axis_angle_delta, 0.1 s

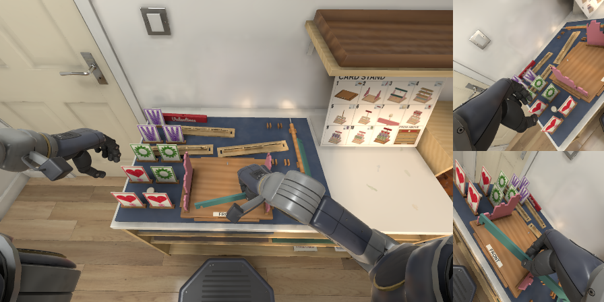R 323 -57 169, -2 0 -100, 91 41 -1, 0, tips 15 38 125, 17 53 126, 4 52 125, -12 48 121, -28 49 109. L 349 289 280, 0 0 -100, -95 32 0, 30, tips 15 -24 124, 21 -69 125, 4 -69 125, -12 -70 122, -28 -72 109. Base. Head 0 54. Camera 105 1 682, 58 0 -81, 0 -100 0

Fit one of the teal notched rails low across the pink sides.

right position: 0.3 3.9 -1.4; rotation: 0.00 0.01 -1.00 9.1; gripper: 0.0; thumb: 0.3 2.6 -1.1; index: 0.2 -1.7 -0.7; middle: 0.0 -0.2 -0.1; ring: 0.1 -0.3 -0.2; little: 0.0 0.0 0.0
left position: -0.1 0.1 0.0; rotation: -0.83 -0.55 -0.03 0.1; gripper: 3.0; thumb: 0.0 0.0 0.0; index: 0.0 0.1 0.0; middle: 0.0 0.0 0.0; ring: 0.0 0.0 0.0; little: 0.0 0.0 0.0
base: 0.0 0.0 0.0
